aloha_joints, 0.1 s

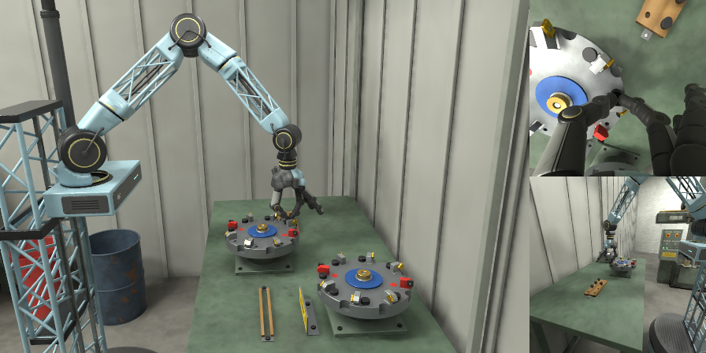R joints -27 44 -30 104 32 40 -45, 716 56 989, 0 0 -100, 91 41 0, 0, tips 0 -13 175, 30 114 166, 0 11 178, -30 113 166. Torso joints 624. Base. Camera 631 -1371 1595, 0 95 -31, 100 -1 -3
[-0.469, 0.774, -0.516, 1.818, 0.559, 0.700, -0.788, 0.00, 0.000, -0.013, 0.175, 0.030, 0.114, 0.166, 0.000, 0.011, 0.178, -0.030, 0.113, 0.166, 0.624, 0.000, 0.000, 0.000]

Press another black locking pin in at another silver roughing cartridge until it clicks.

[-0.469, 0.774, -0.516, 1.819, 0.559, 0.699, -0.789, 0.06, 0.000, -0.019, 0.175, 0.030, 0.125, 0.157, 0.000, 0.015, 0.179, -0.030, 0.125, 0.157, 0.624, 0.000, 0.000, 0.000]
